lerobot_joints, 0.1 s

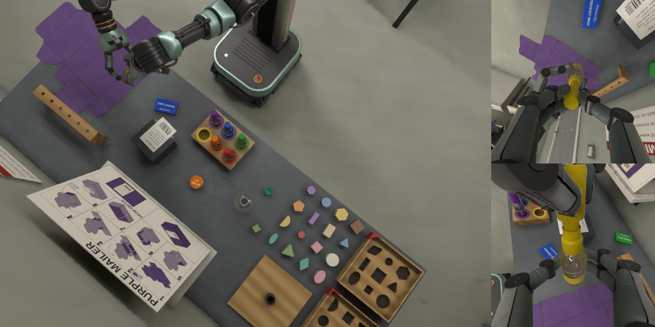R joints 40 -9 68 28 -81 18, 697 -31 219, 37 59 -72, 93 -29 24, 30, tips 0 -24 145, 12 23 146, -12 24 146. L joints 60 -11 51 25 -98 -138, 690 9 301, 11 -53 -84, 90 41 -14, 10, tips 0 15 145, 12 -11 146, -12 -14 145. Torso joints 843. Base. Camera 838 569 1303, -13 -10 -99, -62 78 0
{"right_j1.pos": 40.1, "right_j2.pos": -8.6, "right_j3.pos": 67.9, "right_j4.pos": 27.8, "right_j5.pos": -80.5, "right_j6.pos": 18.0, "right_grip.pos": 24, "right_thumb_x.pos": 0.0, "right_thumb_y.pos": -23.8, "right_thumb_z.pos": 145.0, "right_index_x.pos": 11.5, "right_index_y.pos": 23.3, "right_index_z.pos": 145.8, "right_middle_x.pos": -11.5, "right_middle_y.pos": 23.7, "right_middle_z.pos": 146.0, "left_j1.pos": 60.2, "left_j2.pos": -11.3, "left_j3.pos": 51.1, "left_j4.pos": 24.8, "left_j5.pos": -98.2, "left_j6.pos": -137.7, "left_grip.pos": 8, "left_thumb_x.pos": 0.0, "left_thumb_y.pos": 14.7, "left_thumb_z.pos": 144.9, "left_index_x.pos": 11.5, "left_index_y.pos": -11.4, "left_index_z.pos": 146.1, "left_middle_x.pos": -11.5, "left_middle_y.pos": -13.8, "left_middle_z.pos": 145.4, "t1.pos": 843.4, "forward.pos": 0.0, "left.pos": 0.0, "turn_left.pos": 0.0}

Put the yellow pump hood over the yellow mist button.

{"right_j1.pos": 40.1, "right_j2.pos": -8.6, "right_j3.pos": 68.0, "right_j4.pos": 27.8, "right_j5.pos": -80.6, "right_j6.pos": 18.0, "right_grip.pos": 12, "right_thumb_x.pos": 0.0, "right_thumb_y.pos": 6.7, "right_thumb_z.pos": 130.9, "right_index_x.pos": 11.5, "right_index_y.pos": 1.0, "right_index_z.pos": 137.6, "right_middle_x.pos": -11.5, "right_middle_y.pos": -1.3, "right_middle_z.pos": 136.7, "left_j1.pos": 60.2, "left_j2.pos": -11.3, "left_j3.pos": 51.1, "left_j4.pos": 24.7, "left_j5.pos": -98.2, "left_j6.pos": -137.7, "left_grip.pos": 0, "left_thumb_x.pos": 0.0, "left_thumb_y.pos": -12.4, "left_thumb_z.pos": 130.9, "left_index_x.pos": 11.5, "left_index_y.pos": 9.3, "left_index_z.pos": 136.1, "left_middle_x.pos": -11.5, "left_middle_y.pos": 12.6, "left_middle_z.pos": 130.9, "t1.pos": 843.4, "forward.pos": 0.1, "left.pos": 0.0, "turn_left.pos": 0.0}
